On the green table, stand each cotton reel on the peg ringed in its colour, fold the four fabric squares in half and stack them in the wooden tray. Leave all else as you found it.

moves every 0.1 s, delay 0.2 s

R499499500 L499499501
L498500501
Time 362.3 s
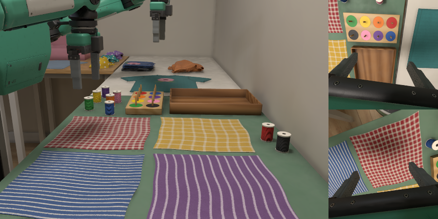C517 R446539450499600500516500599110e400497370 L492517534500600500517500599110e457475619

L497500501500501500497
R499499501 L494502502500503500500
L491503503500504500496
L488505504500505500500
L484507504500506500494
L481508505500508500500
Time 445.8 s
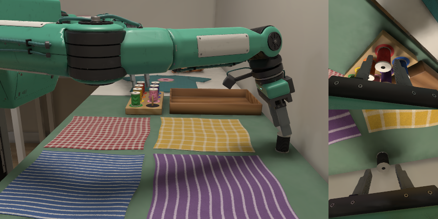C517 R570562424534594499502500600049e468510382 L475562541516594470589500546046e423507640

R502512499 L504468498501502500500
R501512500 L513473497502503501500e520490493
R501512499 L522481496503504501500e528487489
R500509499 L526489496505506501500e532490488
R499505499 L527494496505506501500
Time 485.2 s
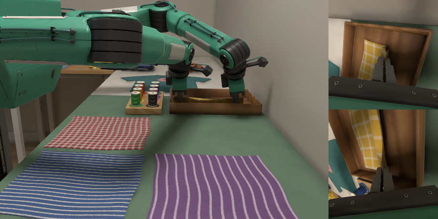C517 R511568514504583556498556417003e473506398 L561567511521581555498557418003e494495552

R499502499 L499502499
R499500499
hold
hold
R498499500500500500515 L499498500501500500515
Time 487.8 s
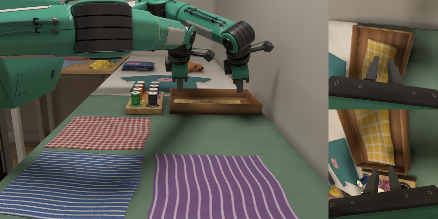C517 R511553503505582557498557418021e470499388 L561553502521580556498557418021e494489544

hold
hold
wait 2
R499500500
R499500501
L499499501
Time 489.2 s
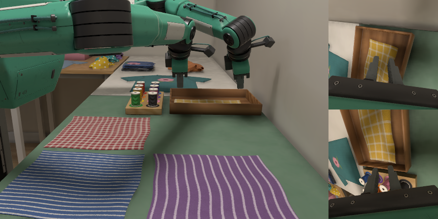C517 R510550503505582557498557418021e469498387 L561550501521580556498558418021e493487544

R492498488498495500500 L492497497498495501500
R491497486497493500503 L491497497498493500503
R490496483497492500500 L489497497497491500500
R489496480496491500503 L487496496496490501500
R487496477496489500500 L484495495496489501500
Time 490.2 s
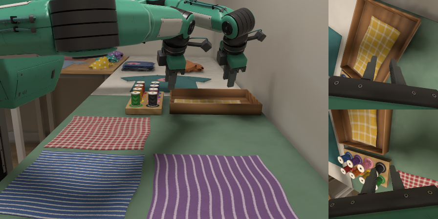C517 R500548484490588547524548415029e464497375 L549547497502587549523547415029e493486546

R483499472494486498500 L472499495494485499500e500501513
R483499474495486498504 L470499495494485499504e499500515
R482500475495486497500 L469500496495485499500
R482502476495486497500 L468502496495485498500
R482503477495486497500 L466503495495486498500
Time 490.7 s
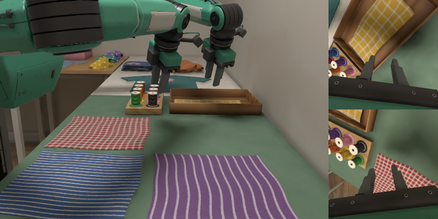C517 R491547468482593533548538421036e459495367 L534546494491592538548537421036e492483554

R482502478495486497504 L466502495494486498505e497500517
R483502478496486497500 L466502495495486498500e496499517
R483503478496486497500e490496488 L465502495495485498500e496499517
R483503479496486496500 L465502494495485497500
R484502480496487496504 L465502494495486497504
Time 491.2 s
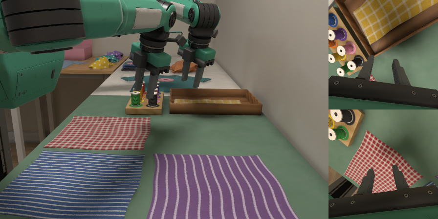C517 R482548455481596520570528435040e454494360 L516548492486596525570528434041e490483565

R485502480497487496500 L464503493496486497500
R485502481497486495500 L464502492496486497500
R485502481497486495500 L464502491496486496500e497496506
R485502482497487496505 L464502491496486496504e497494503
R486503482497486495500 L463503490497486496500e499496500
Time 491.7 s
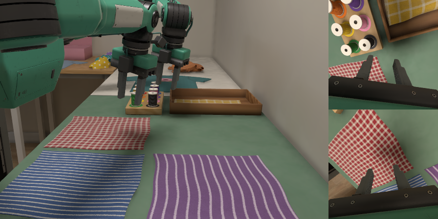C517 R472550443486599508589516457044e446492351 L494549488488599512588516456045e488482573

R486503483498486495500 L463503490497486496500e499494497
R486503484498486495500 L462502489497486496500
R486503484498487495503 L462503489497486496504
R485507486499488496500 L463507489498487495500
R485512488499489496500 L465512490498489496500
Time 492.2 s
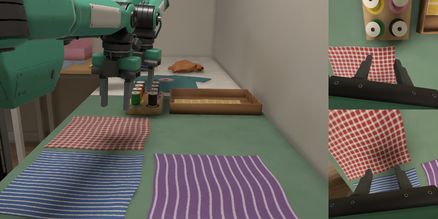C517 R465552434493600502598507479049e440493345 L476551483493600504597507478049e487478572

R487519491499491497500 L472518492498492498500
R488523496500495498500 L479523496499494499500e506506483
R490524499500498499500 L485524499
R491522500e500509499 L490522500
R493519501 L493520501
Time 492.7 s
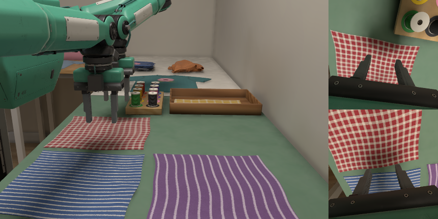C517 R458560429500600500600500497052e434498339 L459560478500600500600500497053e489478562

R494516501 L494517501
R495513501 L495513501500500499500
R496510501 L496510501
R497506501 L497506500
R498503500 L498503500
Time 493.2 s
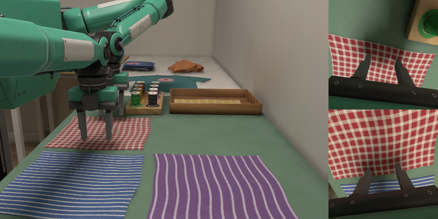C517 R454571428500600500600500498052e434503339 L455570478500600500600500498053e491483558

R499501500
L499500501
hold
hold
hold
hold
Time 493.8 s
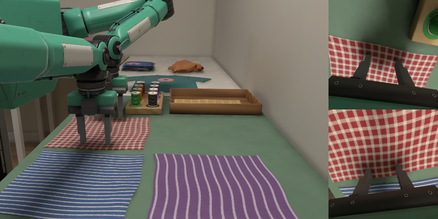C517 R454573428500600500600500498052e434504339 L455572478500600500600500498053e492485557

hold
R499499502
L500500501
hold
L499499501
hold
R500501500 L499501501
R500505500 L499505501
R499506501 L499506501
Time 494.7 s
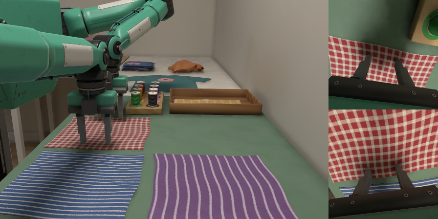C517 R454573429500600500600500498052e434504339 L455572478500600500600500498053e492485557

R499503501 L500504500
R499502501 L500502500
hold
hold
hold
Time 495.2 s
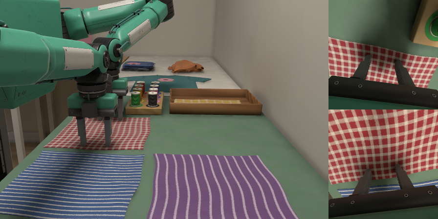C517 R454575429500600500600500498052e434505339 L454574479500600500600500498053e492486557

hold
R500501501
hold
hold
R499501501500500499492 L500501500499500500491
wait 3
R501501501500500499490 L499502501500500499490
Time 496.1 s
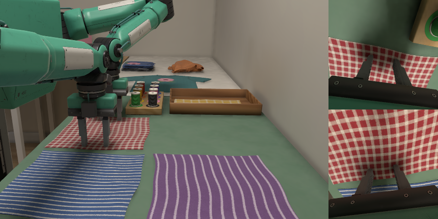C517 R453575429500600499600500498045e434505339 L455574479500600500600500498045e492486557

hold
R501502500 L500501501500500500500
hold
R501501500500500499490 L500502500500500500492
hold
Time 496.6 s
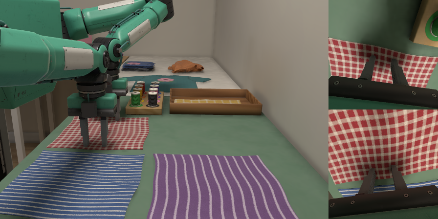C517 R453575429500600500600500498036e434505339 L454574479500600500600500498035e492486557

hold
L500501501
R501502501500500499492 L500501501500500500490
hold
hold
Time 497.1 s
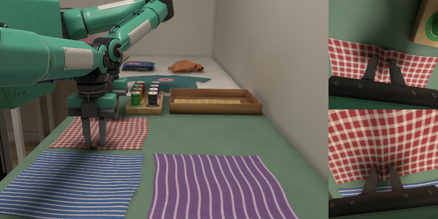C517 R453575429500600500600500498020e434505339 L454574479500600500600500498020e492486557

R500501500 L499502500
R500501500500500499490 L499502500500500500491
hold
R501501501 L499502501
hold
R501501501500500500495 L499501501500500500495
R501502501500500500495 L499501501500500500495
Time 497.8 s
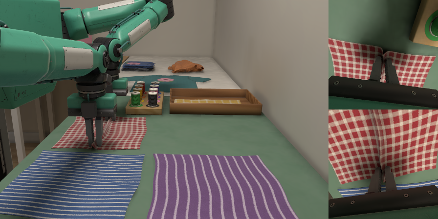C517 R453575429500600499600500498009e434505339 L455574478500600500600500498010e492486557

L499502501
R500501500
hold
hold
L499501501
R500502501
L499502501
hold
R500501500
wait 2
R500502501 L499501501
hold
L499502501
R500501500
hold
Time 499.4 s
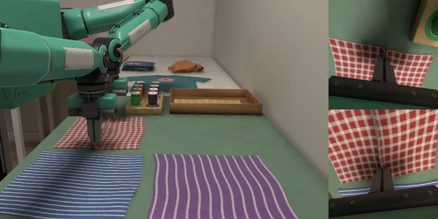C517 R453575429500600500600500498003e434505339 L455574478500600500600500498003e492486557

hold
R500502501
L499501501
hold
L499502501
R500501500
hold
hold
R500502501
L499501501
hold
L499502501
R500501500
hold
hold
R500502501
L499501501
hold
L499502501
R500501500
hold
hold
R500502501
L499501501
hold
L499502501
R500501500
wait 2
R500502501
hold
L499501501
hold
R500501500 L499502501
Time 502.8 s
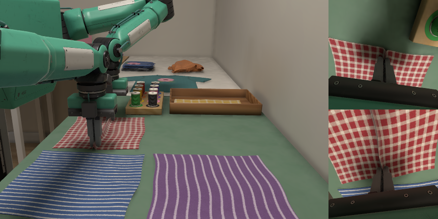C517 R453575429500600500600500498003e434505339 L455574478500600500600500498003e492486557

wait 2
R500500501501501499500 L499500501500501500500
R500498501 L499498501
R500495500 L499495501
R499491501 L499491501
R499487501 L499487501
R499484501 L499485501
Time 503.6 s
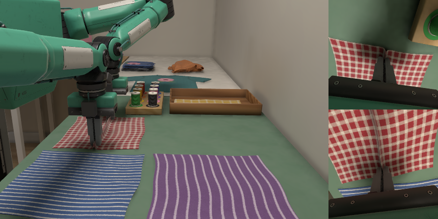C517 R454573429500600501600500497003e434505339 L455573479500600500600500497003e492486557

R499481501 L499482500
R499479501 L499479500
R499475500 L499475501
R499473501e497483500 L499472501e494482506
R499470501 L499470500
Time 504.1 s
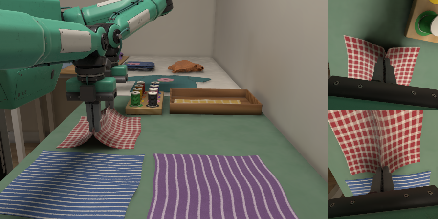C517 R454563429501600500600499497003e433501339 L455563478500600500600500497003e491481559

R499469501 L499469500
R499469501 L499469501
R499468501 L500468501
R499468501 L500469501
R500468502e497483502 L501469501500501501500e492486508
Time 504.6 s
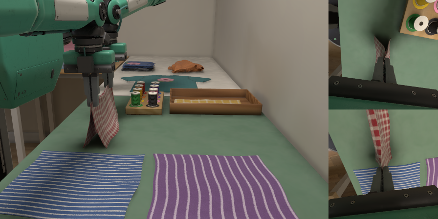C517 R454547429501600500600499497003e431491339 L455546478500600500600500497003e487471563

R502469504500502501500e500483504 L505469503500502501500
R504471505500503501500e503485507 L510471505500503501500
R508476508500505501500 L517476507501505501500
R511481511500507502500 L523482509501507502500
R513488512501508503500 L528488511501508502500
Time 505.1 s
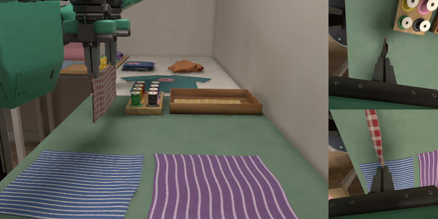C517 R455530430500600501600500494003e430482340 L458529480499600500600501493003e482464568

R514493513501509503500 L530494512502509502500
R514497514501510503500 L530497512502509502500
R514499515501510502500 L530498511502509502500
R515499515501509502500 L530499511502510502500e502509506
R515498514501509502500 L530499510502510502500e502508504
